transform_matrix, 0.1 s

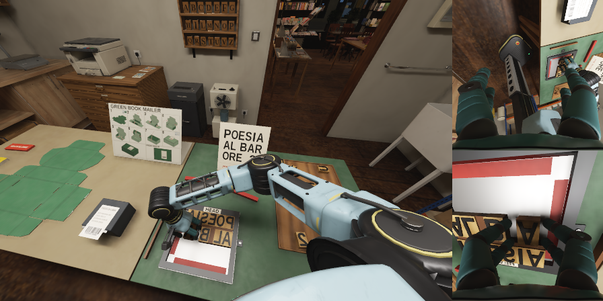R 363 12 34, -11 -16 -98, 56 81 -19, 47, tips 19 -32 131, 19 31 131, -19 31 131, -19 -31 131. L 245 434 349, 0 -39 -92, 72 -64 27, 112, tips 19 66 131, 19 -66 131, -19 -66 131, -19 66 131. Base. Camera 126 -32 653, 65 -30 -70, -42 -91 0
right matrix: -0.821 0.561 -0.106 0.363 0.571 0.806 -0.156 0.012 -0.002 -0.188 -0.982 0.034; gripper: 0.047; thumb: 0.019 -0.032 0.131; index: 0.019 0.031 0.131; middle: -0.019 0.031 0.131; ring: -0.019 -0.031 0.131
left matrix: 0.695 0.719 -0.002 0.245 0.661 -0.641 -0.390 0.434 -0.281 0.270 -0.921 0.349; gripper: 0.112; thumb: 0.019 0.066 0.131; index: 0.019 -0.066 0.131; middle: -0.019 -0.066 0.131; ring: -0.019 0.066 0.131
base: 0.000 0.000 0.000

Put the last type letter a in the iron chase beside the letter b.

right matrix: -0.822 0.545 -0.167 0.358 0.570 0.786 -0.239 0.006 0.001 -0.292 -0.956 0.039; gripper: 0.049; thumb: 0.019 -0.033 0.131; index: 0.019 0.032 0.131; middle: -0.019 0.032 0.131; ring: -0.019 -0.032 0.131
left matrix: 0.695 0.719 -0.002 0.245 0.661 -0.640 -0.392 0.434 -0.283 0.271 -0.920 0.349
